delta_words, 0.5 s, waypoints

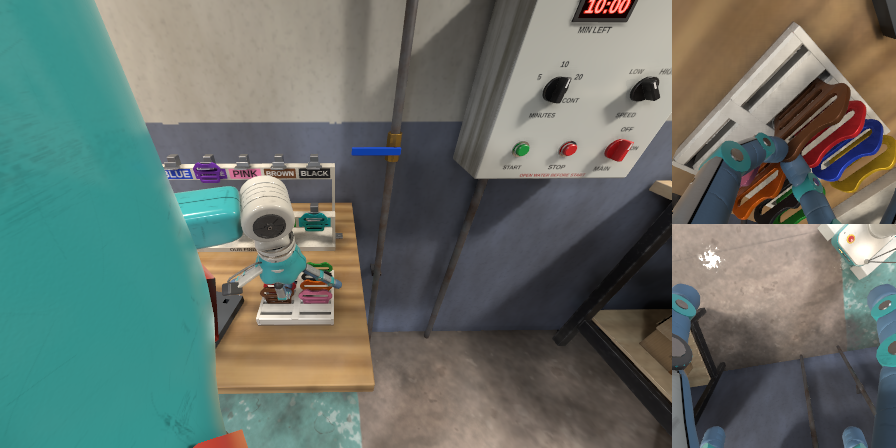R 503 -65 -1, 0 100 0, -58 0 82, 126, tips 0 -73 123, 72 0 123, 0 72 123, -72 0 123. L -95 387 334, -1 98 20, -100 -1 0, 126, tips 0 101 103, 6 0 123, 0 -98 106, -6 0 123. Base. Head 55 35. Camera 455, 0 57 82, 100 0 0

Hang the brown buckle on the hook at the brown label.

R right 0t500500500m500500500 L left 2 up 84 away 24 tipnear 1t500500500i484500489m500499499r517500489 B500500500
